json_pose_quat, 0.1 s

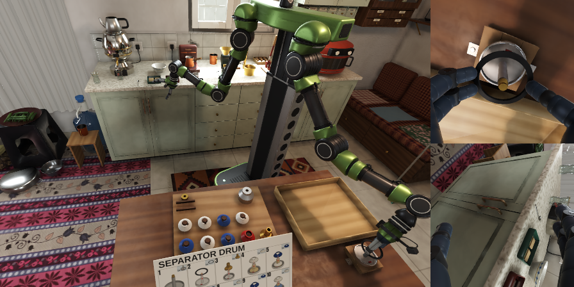R 445 -648 152, 50 -60 -62, 40 -47 79, 126, tips 0 -75 146, 12 74 147, -12 74 147. L 142 827 92, 0 0 -100, 100 -4 0, 58, tips 0 37 136, 12 -38 138, -12 -37 138. Base. Camera 904 835 902, -42 -65 -64, -86 51 6
{"right": {"position": [0.445, -0.648, 0.152], "rotation": [0.412, 0.844, 0.310, 0.147], "gripper": 0.126, "thumb": [0.000, -0.075, 0.146], "index": [0.012, 0.074, 0.147], "middle": [-0.012, 0.074, 0.147]}, "left": {"position": [0.142, 0.827, 0.092], "rotation": [0.001, 0.721, 0.693, -0.001], "gripper": 0.058, "thumb": [0.000, 0.037, 0.136], "index": [0.012, -0.038, 0.138], "middle": [-0.012, -0.037, 0.138]}, "base": [0.000, 0.000, 0.000]}

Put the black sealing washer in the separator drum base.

{"right": {"position": [0.445, -0.647, 0.152], "rotation": [0.411, 0.844, 0.310, 0.148]}, "left": {"position": [0.142, 0.827, 0.058], "rotation": [0.000, 0.721, 0.693, 0.000], "gripper": 0.043, "thumb": [0.000, 0.030, 0.134], "index": [0.012, -0.033, 0.137], "middle": [-0.012, -0.032, 0.137]}}
